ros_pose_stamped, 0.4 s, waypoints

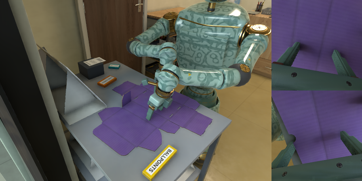R 492 -23 20, 5 1 -100, 100 1 5, 109. L 649 43 17, 0 -25 -97, -100 0 0, 78. Base. Camera 1159 381 534, -62 -55 -55, -66 75 0
right_pose: {position: {x: 0.4920, y: -0.0233, z: 0.0196}, orientation: {x: 0.702, y: 0.712, z: 0.020, w: 0.016}}
right_gripper: {position: 0.1087}
left_pose: {position: {x: 0.6490, y: 0.0430, z: 0.0167}, orientation: {x: 0.702, y: -0.701, z: 0.090, w: 0.088}}
left_gripper: {position: 0.0784}
base: {forward: 0.0000, left: 0.0000, turn_left: 0.000}

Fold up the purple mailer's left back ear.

right_pose: {position: {x: 0.5132, y: -0.0246, z: 0.0496}, orientation: {x: 0.702, y: 0.708, z: 0.054, w: 0.053}}
right_gripper: {position: 0.1064}
left_pose: {position: {x: 0.6471, y: 0.0412, z: 0.0027}, orientation: {x: 0.704, y: -0.698, z: 0.091, w: 0.095}}
left_gripper: {position: 0.0806}
base: {forward: 0.0001, left: 0.0000, turn_left: 0.000}
